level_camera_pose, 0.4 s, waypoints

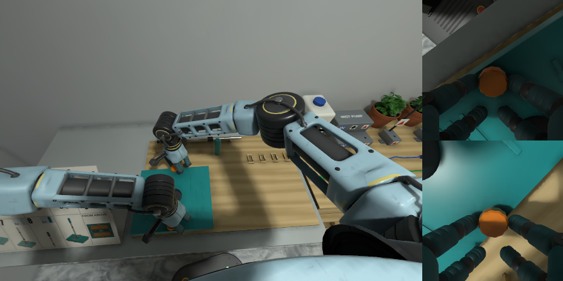R -125 599 343, 0 100 0, -71 0 71, 28, tips 18 -22 132, 19 23 131, -19 16 131, -19 -15 131. L -114 599 145, 0 100 0, -86 0 50, 27, tips 19 22 131, 19 -21 131, -19 -13 131, -19 13 131. Base. Camera 686, 0 79 61, 100 0 0
R469650336500600500429500571028t500500500i500500500m500500500r500500500 L471650286500600500414500550027t500500500i500500500m500500500r500500500 B500500500

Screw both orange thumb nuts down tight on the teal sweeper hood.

R470650332500600500509500600028m500492500r500509500 L474650283500600500483500598027t500501501i500501500m500508500r500492500
